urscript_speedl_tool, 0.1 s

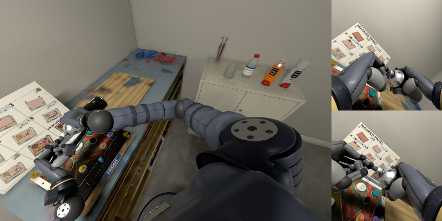R -370 425 273, -42 89 19, -83 -46 32, 32, tips 11 24 122, 19 75 124, 4 65 124, -12 70 121, -28 102 103. L -380 401 208, 0 -9 100, 97 25 2, 0, tips 21 -44 81, 17 -50 125, 6 -43 75, -10 -40 66, -22 -39 60. Base. Head -40 49. Camera 1498, 0 75 66, 100 0 0

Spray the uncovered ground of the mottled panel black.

speedl(in_tool([-0.082, -0.003, 0.002, 0.00, 0.00, 0.00]), a=5) # right
rq_move(211) # right
set_thumb([0.000, 0.000, 0.000]) # right
set_index([0.000, 0.000, 0.000]) # right
set_middle([0.000, 0.000, 0.000]) # right
set_ring([0.000, 0.000, 0.000]) # right
set_little([0.000, 0.000, 0.000]) # right
speedl(in_tool([-0.002, 0.033, 0.072, 0.00, 0.00, 0.00]), a=5) # left
rq_move(255) # left
set_thumb([0.000, 0.000, 0.000]) # left
set_index([0.000, 0.000, 0.000]) # left
set_middle([0.000, 0.000, 0.000]) # left
set_ring([0.000, 0.000, 0.000]) # left
set_little([0.000, 0.000, 0.000]) # left
set_base([0.000, 0.000, 0.00])
set_head([0.00, 0.00])
